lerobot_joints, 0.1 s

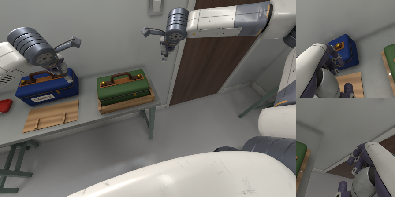R joints 115 50 -117 109 -115 68 -100, 590 -248 267, 0 0 -100, 96 -27 0, 23, tips 16 21 106, 17 73 108, 6 43 74, -10 41 66, -21 39 59. L joints 82 44 -75 107 51 -92 76, 595 191 264, 1 0 -100, -96 -29 -1, 23, tips 16 -20 107, 17 -73 108, 7 -43 74, -10 -40 66, -22 -39 59. Torso joints 731. Base. Camera 119 -21 633, 56 -18 -81, -30 -95 0
{"right_j1.pos": 115.0, "right_j2.pos": 50.4, "right_j3.pos": -116.8, "right_j4.pos": 108.8, "right_j5.pos": -114.5, "right_j6.pos": 68.3, "right_j7.pos": -99.5, "right_grip.pos": 24, "right_thumb_x.pos": 16.2, "right_thumb_y.pos": 20.7, "right_thumb_z.pos": 106.2, "right_index_x.pos": 16.8, "right_index_y.pos": 73.4, "right_index_z.pos": 108.1, "right_middle_x.pos": 5.7, "right_middle_y.pos": 43.2, "right_middle_z.pos": 73.7, "right_ring_x.pos": -9.9, "right_ring_y.pos": 40.7, "right_ring_z.pos": 65.7, "right_little_x.pos": -20.9, "right_little_y.pos": 38.6, "right_little_z.pos": 59.3, "left_j1.pos": 82.2, "left_j2.pos": 43.6, "left_j3.pos": -75.4, "left_j4.pos": 107.3, "left_j5.pos": 50.7, "left_j6.pos": -92.1, "left_j7.pos": 75.7, "left_grip.pos": 24, "left_thumb_x.pos": 16.3, "left_thumb_y.pos": -20.3, "left_thumb_z.pos": 106.6, "left_index_x.pos": 16.7, "left_index_y.pos": -73.4, "left_index_z.pos": 107.7, "left_middle_x.pos": 6.6, "left_middle_y.pos": -43.1, "left_middle_z.pos": 73.8, "left_ring_x.pos": -9.6, "left_ring_y.pos": -40.3, "left_ring_z.pos": 65.9, "left_little_x.pos": -21.5, "left_little_y.pos": -39.5, "left_little_z.pos": 59.3, "t1.pos": 730.8, "forward.pos": 0.0, "left.pos": 0.0, "turn_left.pos": 0.0}

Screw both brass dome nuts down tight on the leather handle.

{"right_j1.pos": 115.0, "right_j2.pos": 50.4, "right_j3.pos": -116.8, "right_j4.pos": 108.8, "right_j5.pos": -114.5, "right_j6.pos": 68.3, "right_j7.pos": -99.5, "right_grip.pos": 24, "right_thumb_x.pos": 15.8, "right_thumb_y.pos": 20.9, "right_thumb_z.pos": 106.2, "right_index_x.pos": 16.7, "right_index_y.pos": 73.4, "right_index_z.pos": 108.1, "right_middle_x.pos": 5.7, "right_middle_y.pos": 43.2, "right_middle_z.pos": 73.8, "right_ring_x.pos": -9.9, "right_ring_y.pos": 40.9, "right_ring_z.pos": 66.1, "right_little_x.pos": -20.6, "right_little_y.pos": 38.6, "right_little_z.pos": 59.2, "left_j1.pos": 82.5, "left_j2.pos": 44.3, "left_j3.pos": -75.0, "left_j4.pos": 107.5, "left_j5.pos": 51.3, "left_j6.pos": -92.3, "left_j7.pos": 74.9, "left_grip.pos": 24, "left_thumb_x.pos": 16.2, "left_thumb_y.pos": -20.2, "left_thumb_z.pos": 106.6, "left_index_x.pos": 17.1, "left_index_y.pos": -73.7, "left_index_z.pos": 108.2, "left_middle_x.pos": 6.6, "left_middle_y.pos": -43.8, "left_middle_z.pos": 73.3, "left_ring_x.pos": -9.7, "left_ring_y.pos": -40.0, "left_ring_z.pos": 65.9, "left_little_x.pos": -21.3, "left_little_y.pos": -39.5, "left_little_z.pos": 59.0, "t1.pos": 730.8, "forward.pos": 0.0, "left.pos": -0.1, "turn_left.pos": 0.0}
